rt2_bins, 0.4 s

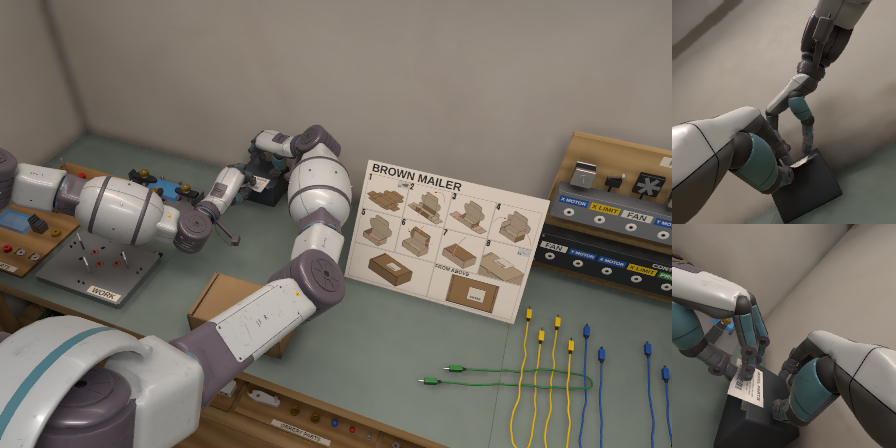R 985 11 108, 29 35 -89, 22 88 41, 35, tips 22 30 153, 30 85 154, 6 85 154. L 907 30 89, 83 -1 -56, -56 0 -83, 1, tips 22 -43 153, 30 -65 154, 7 -65 154. Base. Camera -113 -557 1009, 70 23 -68, 33 -94 3

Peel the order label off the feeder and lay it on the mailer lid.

0 128 128 128 128 128 128 153 128 129 128 128 128 128 128 128 128 128 128 127 128 128 128 173 128 141 127 128 118 128 127 117 128 128 128 128
